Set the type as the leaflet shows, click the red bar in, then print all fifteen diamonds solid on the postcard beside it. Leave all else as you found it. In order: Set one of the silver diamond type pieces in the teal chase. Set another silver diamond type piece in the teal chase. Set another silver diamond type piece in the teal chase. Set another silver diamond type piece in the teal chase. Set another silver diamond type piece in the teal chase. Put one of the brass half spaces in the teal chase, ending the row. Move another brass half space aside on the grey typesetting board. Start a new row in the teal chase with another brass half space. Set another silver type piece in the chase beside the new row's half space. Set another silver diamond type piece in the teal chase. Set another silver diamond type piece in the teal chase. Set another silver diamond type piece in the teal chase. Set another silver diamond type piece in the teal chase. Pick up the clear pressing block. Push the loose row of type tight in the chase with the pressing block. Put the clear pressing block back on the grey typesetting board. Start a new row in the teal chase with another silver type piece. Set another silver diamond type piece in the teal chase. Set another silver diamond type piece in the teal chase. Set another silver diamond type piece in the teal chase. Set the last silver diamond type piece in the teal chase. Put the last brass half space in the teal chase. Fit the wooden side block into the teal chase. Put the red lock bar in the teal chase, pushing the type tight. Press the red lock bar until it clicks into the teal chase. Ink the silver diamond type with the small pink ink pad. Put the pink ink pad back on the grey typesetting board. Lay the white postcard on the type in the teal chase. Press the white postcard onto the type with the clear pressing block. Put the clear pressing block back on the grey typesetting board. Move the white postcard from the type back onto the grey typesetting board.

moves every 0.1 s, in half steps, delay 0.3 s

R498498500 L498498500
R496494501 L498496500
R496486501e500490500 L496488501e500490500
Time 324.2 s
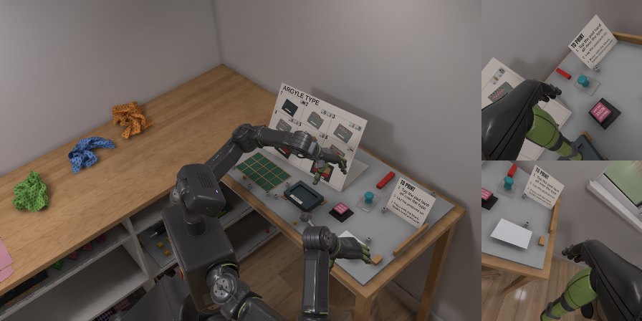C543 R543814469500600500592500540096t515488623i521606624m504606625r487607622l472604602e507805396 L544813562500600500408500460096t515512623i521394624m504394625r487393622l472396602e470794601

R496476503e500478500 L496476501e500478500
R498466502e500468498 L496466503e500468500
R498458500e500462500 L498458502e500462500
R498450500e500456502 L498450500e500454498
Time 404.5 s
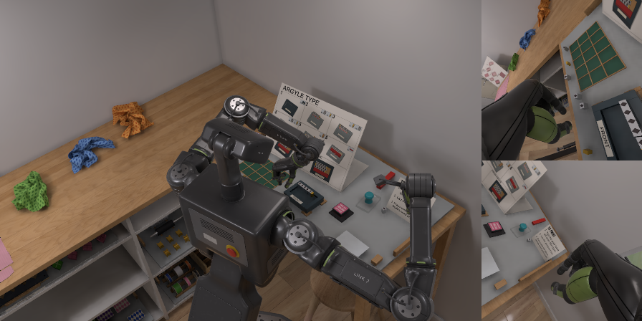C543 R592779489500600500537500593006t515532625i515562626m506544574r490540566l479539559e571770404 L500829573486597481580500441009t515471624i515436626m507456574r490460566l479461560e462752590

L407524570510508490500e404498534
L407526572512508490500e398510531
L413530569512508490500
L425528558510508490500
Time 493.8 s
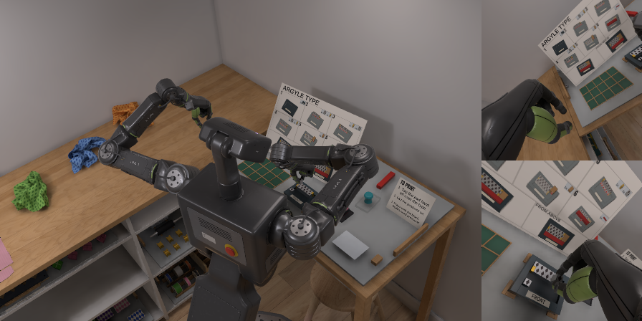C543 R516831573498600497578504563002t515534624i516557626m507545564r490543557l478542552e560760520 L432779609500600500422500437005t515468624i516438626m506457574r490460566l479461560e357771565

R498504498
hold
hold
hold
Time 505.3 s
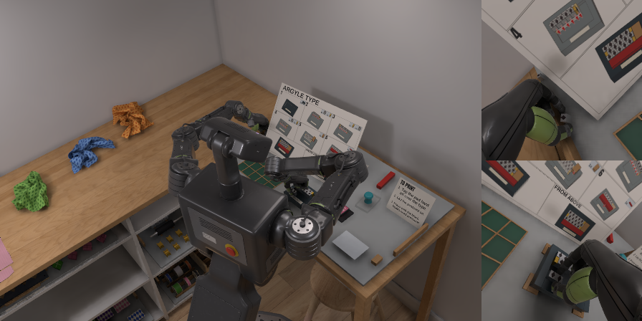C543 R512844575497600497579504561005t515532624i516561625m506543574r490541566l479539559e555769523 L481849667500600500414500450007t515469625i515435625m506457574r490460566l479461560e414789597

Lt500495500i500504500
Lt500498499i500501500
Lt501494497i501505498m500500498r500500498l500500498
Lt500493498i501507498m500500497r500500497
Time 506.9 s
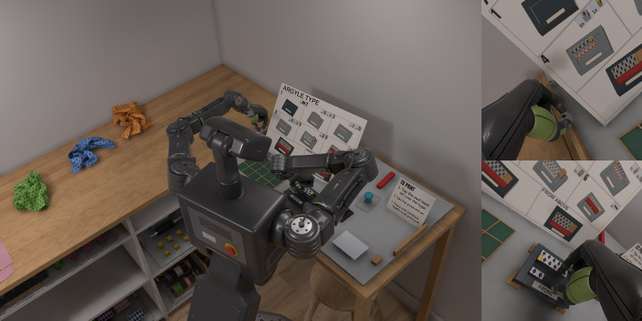C543 R521834566498600497576504565005t515532624i515561625m506543574r490541566l479539559e566761515 L482830665500600500417500444001t515464624i515439625m507456565r490459558l479460553e408779599

R573432422500486500500 L522400423498474500500
R573430422500484500500 L530414407498472500500e498460502
R575430421500486498500 L535434392500472502500
R575430421500486498500 L538458383500472502500
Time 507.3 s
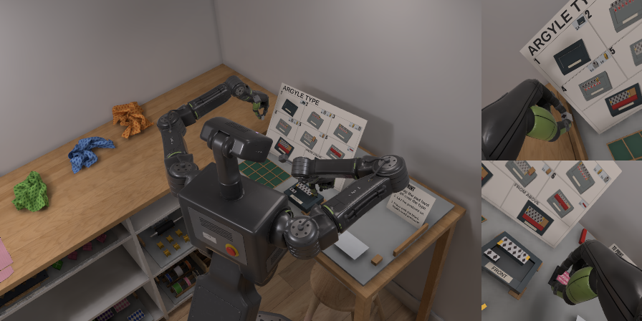C543 R534823551499600498569502572005t515532624i515561625m506543574r490541566l479539559e578753498 L485809655500600501428501431002t515464624i515439625m507455565r490458558l478459552e403772598

R575430421498486500500 L541484379498472500500
R573432422500486500500 L541508377498472500500
R573432422500488498500 L539532381498472502500
R575432419500486498500 L537556390498472502500
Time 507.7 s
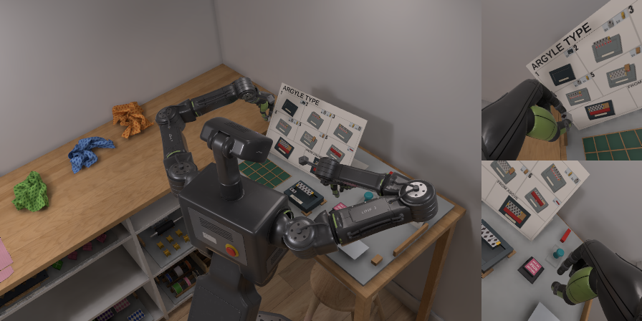C543 R550808535499600498561502579005t515532624i515561625m506543574r490541566l479539559e588747466 L493796632500600501444501417002t515464624i515439625m507455565r490458558l478459552e404766599

R575436419498486500500 L533576401498474500500e569524508
R572438418498486500500e461550395 L525592416498474500500
R572442418500484500500 L520604431498474500500
R573446420500484498500 L517610446498474500500
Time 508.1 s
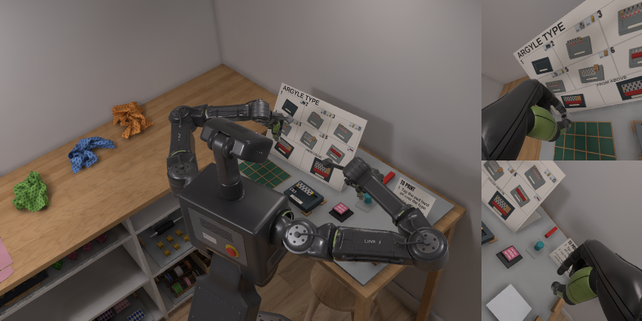C543 R568792516500600499551501586005t515532624i515561625m506543574r490541566l479539559e584756425 L502807605500600501464501407002t515464624i515439625m507455565r490458558l478459552e419769601

R568460425498486498500 L510612464498478500500
R559468432500488500500 L504598479500482500500
R547480445500490500500 L500580488500486500500
R535492457500492498500 L499562494500490500500
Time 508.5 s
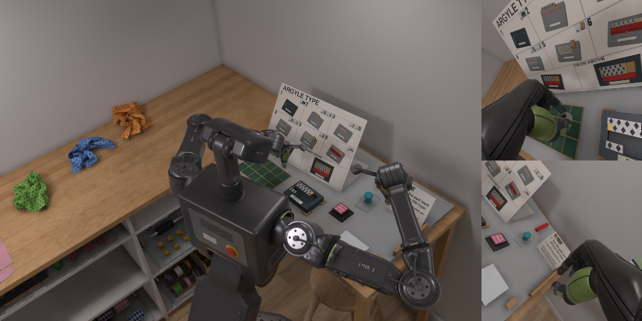C543 R584781500500600500542500591005t515532624i515561625m506543574r490541566l479539559e576767410 L506830593499600500482500402002t515464624i515439625m507455565r490458558l478459552e431781600

R523498471498494498500 L498540498500494500500
L498518498
hold
R496498501
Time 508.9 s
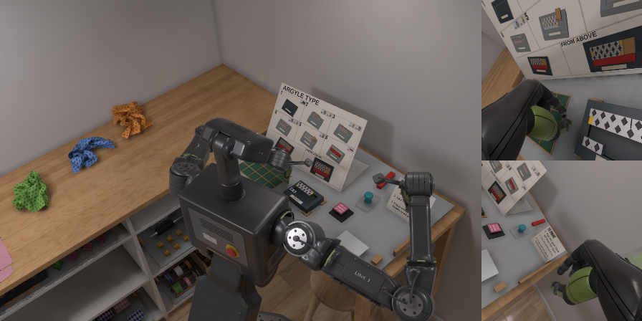C543 R592779491500600501537499593005t515532624i515561625m506543574r490541566l479539559e573771406 L506844592499600500490500401002t515464624i515439625m507455565r490458558l478459552e433788597

hold
hold
hold
R494498501 L496496503
L494498503
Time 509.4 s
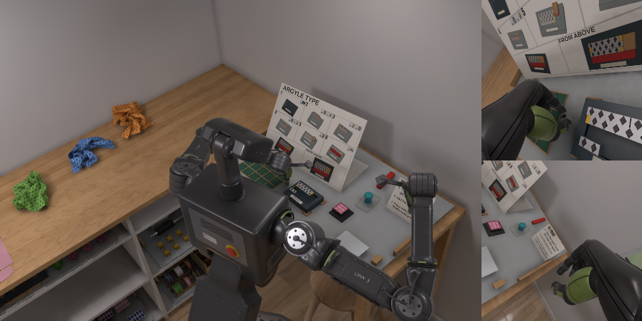C543 R593779490500600500536500593005t515532624i515561625m506543574r490541566l479539559e572772406 L506846592499600500490500400002t515464624i515439625m507455565r490458558l478459552e434790597

R494496501
hold
hold
L498506498
L498514498
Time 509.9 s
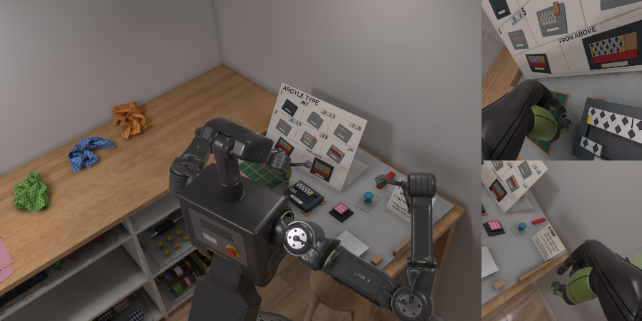C543 R592779490500600500536500593005t515532624i515561625m506543574r490541566l479539559e572771406 L506846592499600500490500400002t515464624i515439625m507455565r490458558l478459552e433790597

L498514498
L498508500
L498504500
L498502498t500496499i501506499
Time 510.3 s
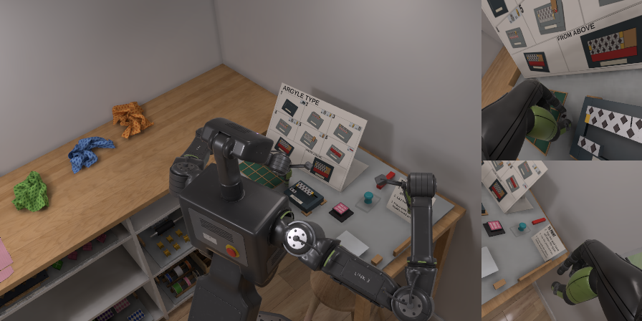C543 R592779490500600500536500593005t515532624i515561625m506543574r490541566l479539559e572771406 L506848592499600500490500400002t515464624i515439625m507455565r490458558l478459552e433790597

Lt500499500i500502500
Lt500501500i500499500
L498500500t500503500i500497500
hold
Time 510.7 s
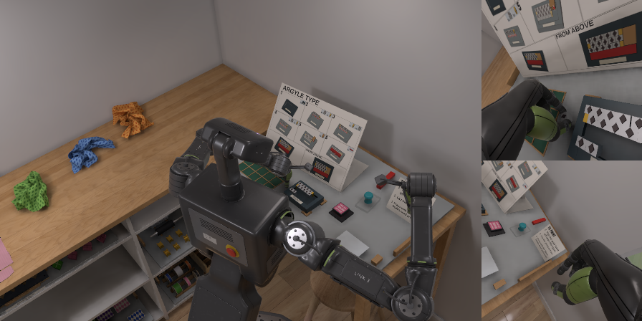C543 R592779490500600500536500593005t515532624i515561625m506543574r490541566l479539559e572771406 L506849592499600500490500400002t515464624i515439626m507455565r490458558l478459552e433791597

hold
Lt500502500i500501500m500500502r500500502l500500502
Lt500502500m500501505r500500504
Lt500502500i500501500m500500504r500501503l501503503
Lm499501506r500500502l501502503
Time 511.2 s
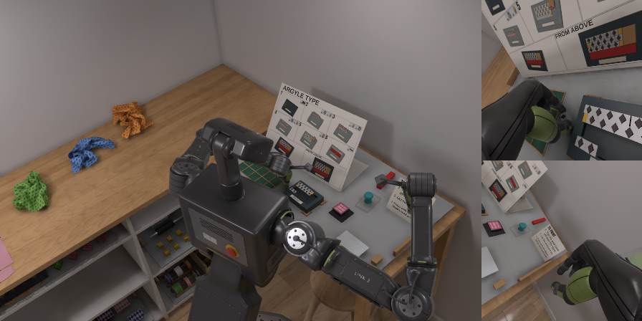C543 R592779490500600500536500593005t515532624i515561625m506543574r490541566l479539559e572771406 L506849592499600500490500401006t515467624i515436626m507455565r490458558l478459552e433791596

Lm499500505r500500502l500500503
Lm500501504r500500502l500500503
Lm500500502r500500502
L496496501r500500502l500500502
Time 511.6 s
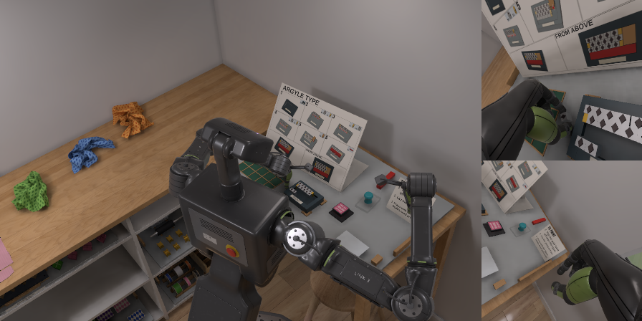C543 R592779490500600500536500593005t515532624i515561625m506543574r490541566l479539559e572771406 L506849592499600500490500401008t515469624i516437626m507456570r490459561l479461555e433791596

L496478501r500500502l501500502e501482506
L498462498500506498500t500503500i499497500
L498468498500524498500r500501501
L496484501500542500500r500501501
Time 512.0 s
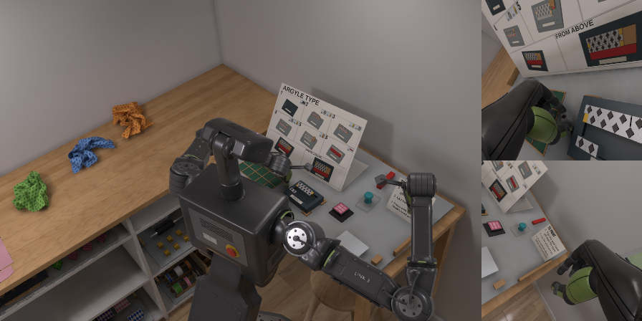C543 R592779490500600500536500593005t515532624i515561625m506543574r490541566l479539559e572771406 L506847592499600500490500400007t515469624i516437626m506457574r490459564l478461559e433790597

L494492503500554500500i500499500
L496492503500560500500
L496492503500560498500e444470506
L496492501500560498500
